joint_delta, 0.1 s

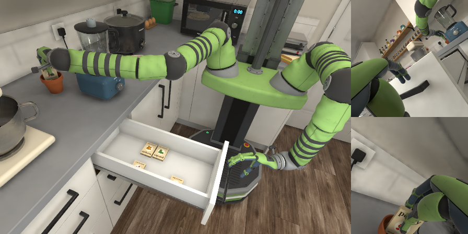R joints 8 91 -115 62 33 50 69, 545 -856 302, -25 -50 -83, -34 -75 56, 10, tips 15 31 147, 23 56 143, 6 56 143. L joints -9 79 -26 116 -58 -99 -8, 524 26 64, 38 -67 -64, -32 55 -77, 118, tips 15 28 141, 23 -111 144, 6 -110 144. Torso joints 537. Camera 1079 -102 747, -72 -22 -65, -36 93 8

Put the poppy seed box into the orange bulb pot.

R509512506497501493513490t501509500i498491496m500495497 Lt500500500i500500500m500500500
